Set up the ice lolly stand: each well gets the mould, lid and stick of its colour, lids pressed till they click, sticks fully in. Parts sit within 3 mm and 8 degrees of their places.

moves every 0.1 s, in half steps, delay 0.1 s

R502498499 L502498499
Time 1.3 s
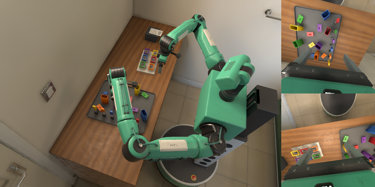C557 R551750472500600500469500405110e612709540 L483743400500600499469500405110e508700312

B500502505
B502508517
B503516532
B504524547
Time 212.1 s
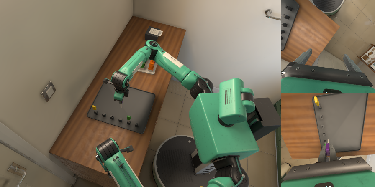C557 R486749402499600500521501598011e532717480 L480743306501600500511500401110e539700236

R534488606500470500500
R533490605502470499500
R532488603502470499500
R533488605502470499500
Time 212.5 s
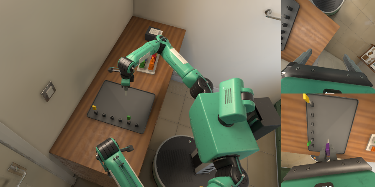C557 R493747425499600499499501600011e549719494 L480743307501600500511500401110e539700236

R533488605500470500500
R532490603500468500500
R532490603502468499500
R532488603502470499500
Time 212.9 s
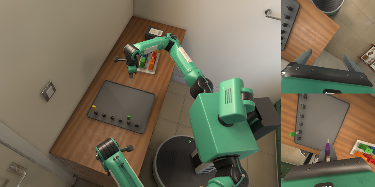C557 R499745447499600499476501597011e566723504 L480743307501600500511500401110e539700236

R532488603500470500500
R532488603501470502500
R532488603501470502500
R532490603502470499500
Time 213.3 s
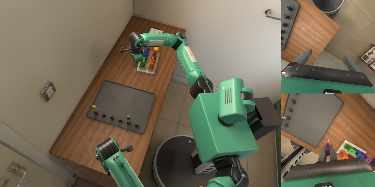C557 R506743470499600499455501589011e582726510 L480743307501600500511500401110e539700236

R530490599502470499500
R524490578501476502500
R518492554501484502500
R514494540502488499500e519494502 Le499502503
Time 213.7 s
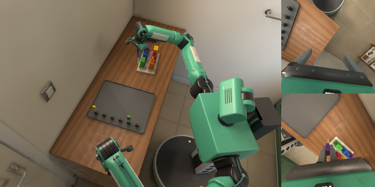C557 R512742490499600499438500578011e593727512 L480743307501600500511500401110e539700236

R513494538502488499500
R516496546500484500500
R524492569500480500500
R531490592500474500500
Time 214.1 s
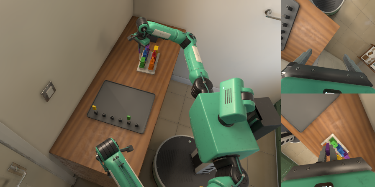C557 R515741500500600499430500572011e598726512 L479743306501600500511500401110e539700236

R533488605500470500500e531488500
R533488605501468502500e529486499
R532490603503470501500e520488499
R532490603503470501500e511492499
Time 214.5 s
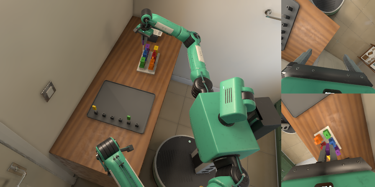C557 R521739521499600498417500555011e605724512 L480743307501600500511500401110e539700236

R530488604500470500500e499488498
R531492601500470500500e495486498
R529504588502472499500e499480498
R524520571503476501500e508478498
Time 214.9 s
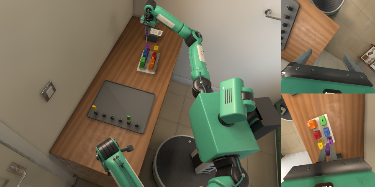C557 R528738543500600498407500536011e606721512 L480743306501600500511500401110e539700236

R516546546503486501500e519476497
R509566522
R505562506
R503546501
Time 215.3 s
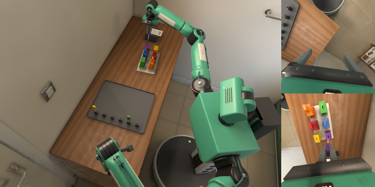C557 R531747554500600499403500525011e610717512 L480743306501600500511500401110e539700235

R502526499
R501510497
R503500496
hold
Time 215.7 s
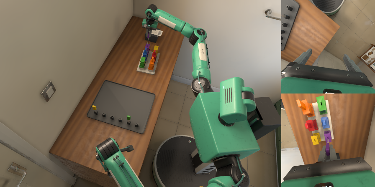C557 R531754555500600499403500525011e612716511 L480743307501600500511500401110e539700235

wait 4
R501496497
hold
hold
R503498496
hold
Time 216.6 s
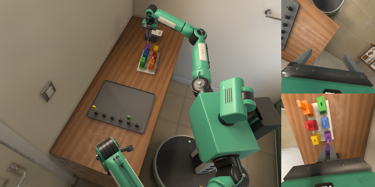C557 R531754554500600499403500525011e612716512 L480743307501600500511500401110e539700235

hold
R504508498500498500500
R505518497
R504516498
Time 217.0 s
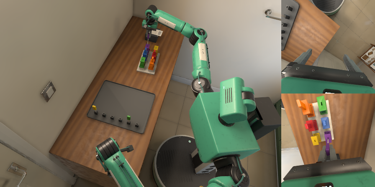C557 R531756554500600499403500524011e612716511 L480743306501600500511500401110e539700235

R504506498
R503500496
R503498496
hold
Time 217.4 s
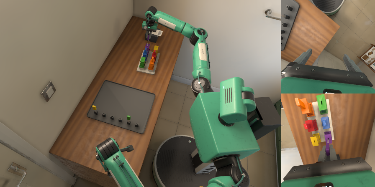C557 R532757554500600499403500524011e613715511 L480743307501600500511500401110e539700235

R502498499
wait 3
R503500496
R501504497
R502512499
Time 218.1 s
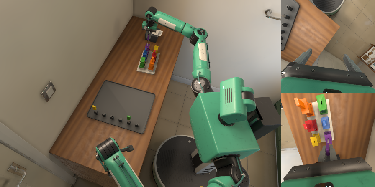C557 R532758554500600499403500524011e613715511 L480743306501600500511500401110e539700235

R502520499
R504538498
R504552498
R504556498
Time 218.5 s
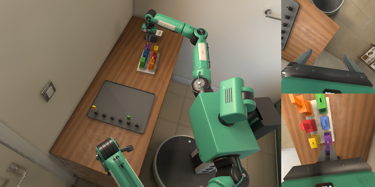C557 R531765554500600499403500524011e614715511 L480743306501600500511500401110e539700235

R504552498
R503542496e498512501
R501528497e494510501
R501512497e494506501
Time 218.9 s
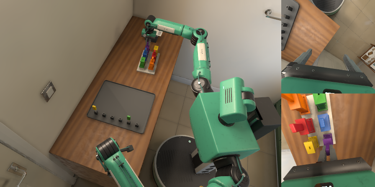C557 R532776554500600499403500524011e614716511 L480743306501600500511500401110e539700235

hold
hold
hold
R501502497498500501513
hold
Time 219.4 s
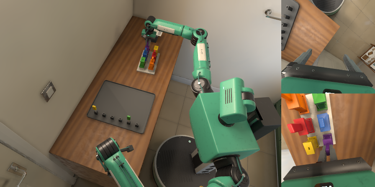C557 R532776554500600500403500524011e614716511 L480743306501600500511500401110e539700236

hold
hold
R504484498
R504460498
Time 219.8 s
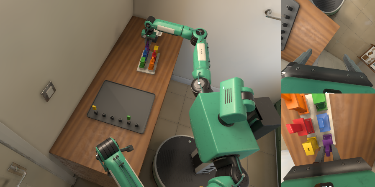C557 R531777554499600499403500524024e614716511 L480743307501600500511500401110e539700236

R502436495
R498418487
R495420469500506500500
R490444440500518500500
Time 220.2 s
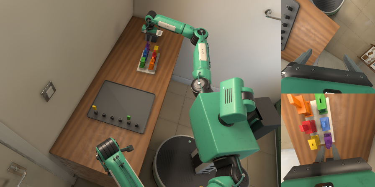C557 R531763553499600499403499525024e614715511 L480743307501600500511500401110e539700236

R486472415500526500500
R484490401500528500500e504500500
R484500394500530500500e503506501
R482504388500532500500
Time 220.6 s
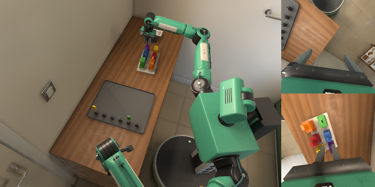C557 R527758535499600500409499542024e617714511 L480743306501600500511500401110e539700236

R482504388499532498500
R481504386497530499500
R482504388498530501500
R481502391500530500500
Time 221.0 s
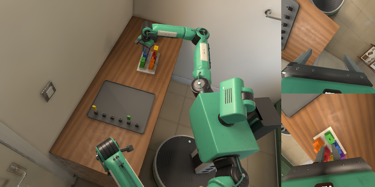C557 R523759511500600500421500562024e616714511 L480743306501600500511500401110e539700236

R481504391500530500500
R480504389498530501500
R482502388498530501500
R483502390500530500500
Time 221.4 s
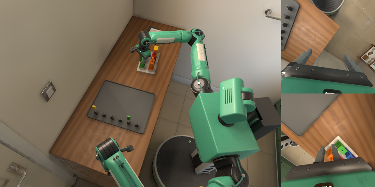C557 R518760488499600500437499578024e608717512 L480743306501600500511500401110e539700236

R483504390500530500500
R481504391498530501500
R480502389498530501503
R481502391499530498500
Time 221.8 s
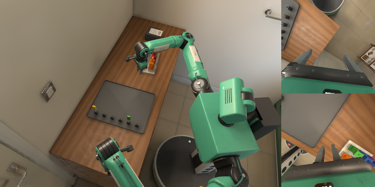C557 R513761465499600500456499590024e593726512 L480743306501600500511500401110e539700236

R481502391499530498500e394552473
R483504390500530500500
R483502390500530500500
R483502390500530500500e397524451
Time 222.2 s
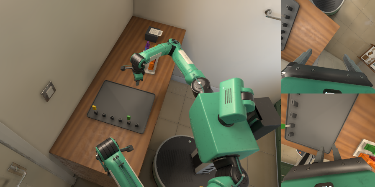C557 R508762442500600500477500597027e572737506 L479743307501600500511500401110e539700236

R481504391500532500500e401496447
R483502390500532500500e408480446
R483502390500530500500e414466445
R482502393500530500500e417466439
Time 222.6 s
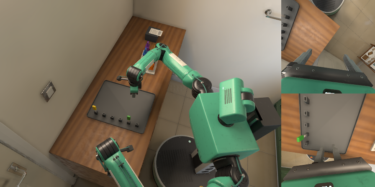C557 R503764419500600500500500600027e550738495 L479743306501600500511500401110e539700236

R482502393500530500500e418472431 Le498506501
R483504396498528501500e424478429 Le497510504
R485510409499526503500e438490435
R489520429499520503500
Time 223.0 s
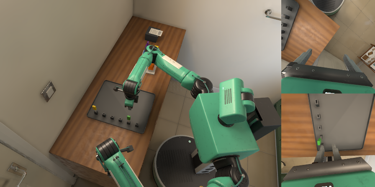C557 R499765396500600500521500598027e533731482 L479743306501600500511500401110e539700236

R495532455498512501500
R498538479
R501532493500502500500
R502518499
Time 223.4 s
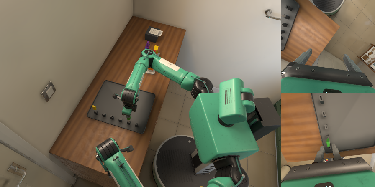C557 R497772388500600500529500596027e527733474 L480743306501600500511500401110e539700236

R502506499
hold
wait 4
R503498501
hold
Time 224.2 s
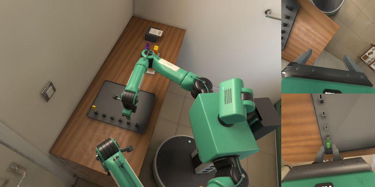C557 R497774388500600500529500596027e527734474 L480743306501600500511500401110e539700236

R503498501
hold
hold
R502522499500502500500
R502546499500504500500
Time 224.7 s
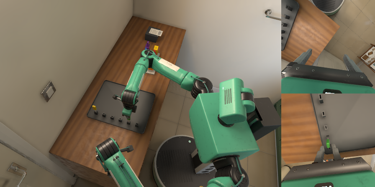C557 R497774388500600500529500596027e527734474 L480743306501600500511500401110e539700236

R503554501
R503546501
R504526498498500501500
hold
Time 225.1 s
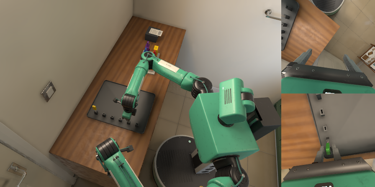C557 R497785388500600500531500595027e528739475 L480743306501600500511500401110e539700236

R502498499
R502498499500500500473
hold
hold
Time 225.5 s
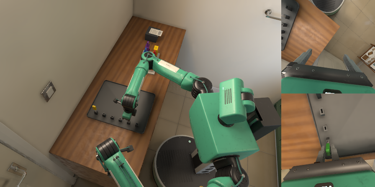C557 R497785388500600500531500595012e528740475 L480743306501600500511500401110e539700236

hold
R503496501
R503484501
R502470499
R502450499
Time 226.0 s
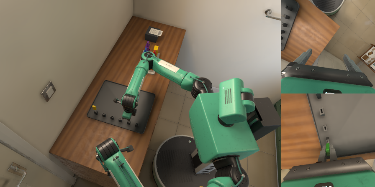C557 R497784388500600500531500595011e528739475 L480743306501600500511500401110e539700236

R502440499
R502458499
R502484499
hold
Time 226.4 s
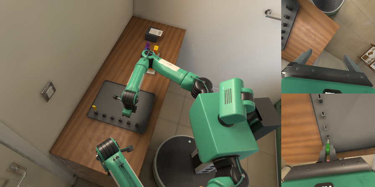C557 R497774388500600500531500595011e527735474 L480743306501600500511500401110e539700236

hold
R502474499
R502446499
R504418503e496442496 Le497500504
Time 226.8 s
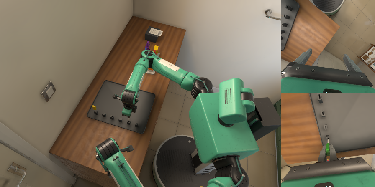C557 R497772388500600500531500595011e527735474 L479743306501600500511500401110e539700236

R505406509500498500500e502424499
R507416532500490500500e515452517
R513440556500478500500e528490533
R516468581500470500500
